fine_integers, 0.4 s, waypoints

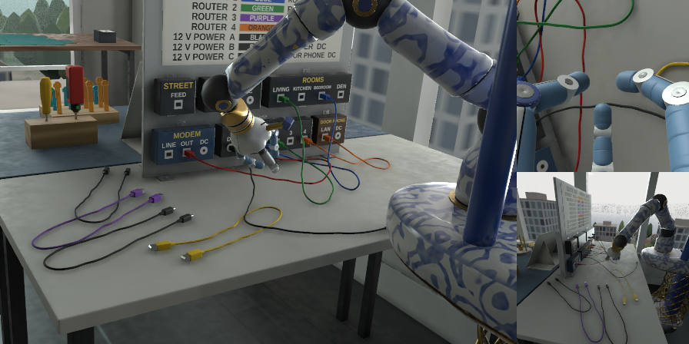R 454 282 909, 31 -64 -70, -33 62 -71, 30, tips 0 -23 146, 20 11 146, -20 12 147. Base. Camera -692 867 1315, 85 -42 -32, -42 -91 7
45382,28189,90872,-6556,26793,-11241,2960,0,-2251,14620,1967,1101,14615,-2027,1160,14678,0,0,0

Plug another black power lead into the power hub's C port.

45374,28145,90902,-6552,26792,-11237,3001,0,-2255,14590,2039,1134,14617,-2021,1157,14682,-1052,7728,14
